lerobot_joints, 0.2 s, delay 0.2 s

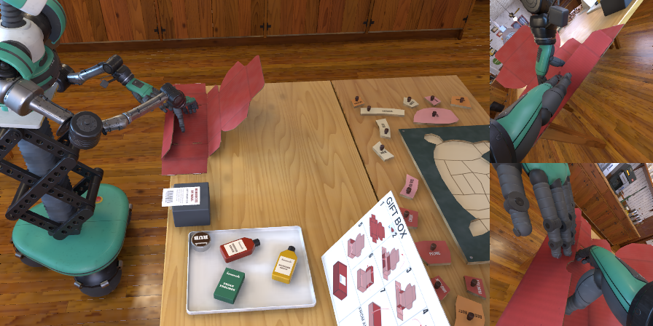R joints 65 23 -68 75 79 -55 -46, 563 10 815, 15 0 -99, 13 99 2, 96, tips 15 -11 122, 21 105 124, 5 107 125, -13 107 121, -28 103 103. L joints 0 11 -24 130 4 -75 5, 411 56 829, 11 -5 -99, -91 40 -12, 30, tips 55 -104 74, 27 -143 97, 5 -154 101, -18 -145 98, -40 -123 86. Torso joints 246. Base. Camera 715 -1466 1892, 4 75 -66, 100 -6 -1
{"right_j1.pos": 64.9, "right_j2.pos": 23.2, "right_j3.pos": -67.8, "right_j4.pos": 74.6, "right_j5.pos": 79.1, "right_j6.pos": -55.2, "right_j7.pos": -46.0, "right_grip.pos": 100, "right_thumb_x.pos": 15.3, "right_thumb_y.pos": -10.6, "right_thumb_z.pos": 122.3, "right_index_x.pos": 21.3, "right_index_y.pos": 105.1, "right_index_z.pos": 124.4, "right_middle_x.pos": 4.6, "right_middle_y.pos": 107.1, "right_middle_z.pos": 124.9, "right_ring_x.pos": -12.8, "right_ring_y.pos": 106.9, "right_ring_z.pos": 121.3, "right_little_x.pos": -27.8, "right_little_y.pos": 102.7, "right_little_z.pos": 103.2, "left_j1.pos": 0.1, "left_j2.pos": 11.0, "left_j3.pos": -23.9, "left_j4.pos": 130.5, "left_j5.pos": 4.3, "left_j6.pos": -75.4, "left_j7.pos": 5.0, "left_grip.pos": 31, "left_thumb_x.pos": 55.3, "left_thumb_y.pos": -103.6, "left_thumb_z.pos": 74.1, "left_index_x.pos": 27.0, "left_index_y.pos": -143.0, "left_index_z.pos": 96.8, "left_middle_x.pos": 4.6, "left_middle_y.pos": -154.0, "left_middle_z.pos": 101.0, "left_ring_x.pos": -17.9, "left_ring_y.pos": -144.7, "left_ring_z.pos": 97.5, "left_little_x.pos": -40.2, "left_little_y.pos": -122.7, "left_little_z.pos": 85.5, "t1.pos": 245.8, "forward.pos": 0.0, "left.pos": 0.0, "turn_left.pos": 0.0}

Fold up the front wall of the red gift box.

{"right_j1.pos": 64.3, "right_j2.pos": 23.1, "right_j3.pos": -68.0, "right_j4.pos": 73.9, "right_j5.pos": 79.2, "right_j6.pos": -55.0, "right_j7.pos": -46.3, "right_grip.pos": 92, "right_thumb_x.pos": 21.0, "right_thumb_y.pos": -8.6, "right_thumb_z.pos": 123.3, "right_index_x.pos": 21.0, "right_index_y.pos": 106.1, "right_index_z.pos": 124.7, "right_middle_x.pos": 4.4, "right_middle_y.pos": 100.1, "right_middle_z.pos": 126.9, "right_ring_x.pos": -12.8, "right_ring_y.pos": 106.7, "right_ring_z.pos": 121.3, "right_little_x.pos": -28.0, "right_little_y.pos": 104.4, "right_little_z.pos": 102.9, "left_j1.pos": -19.2, "left_j2.pos": 23.3, "left_j3.pos": -19.1, "left_j4.pos": 138.6, "left_j5.pos": 12.8, "left_j6.pos": -49.1, "left_j7.pos": -1.1, "left_grip.pos": 30, "left_thumb_x.pos": 55.3, "left_thumb_y.pos": -103.6, "left_thumb_z.pos": 74.0, "left_index_x.pos": 27.4, "left_index_y.pos": -143.5, "left_index_z.pos": 96.9, "left_middle_x.pos": 2.5, "left_middle_y.pos": -152.4, "left_middle_z.pos": 102.9, "left_ring_x.pos": -18.0, "left_ring_y.pos": -144.5, "left_ring_z.pos": 97.7, "left_little_x.pos": -40.3, "left_little_y.pos": -122.7, "left_little_z.pos": 85.5, "t1.pos": 245.4, "forward.pos": -0.1, "left.pos": 0.0, "turn_left.pos": 0.0}
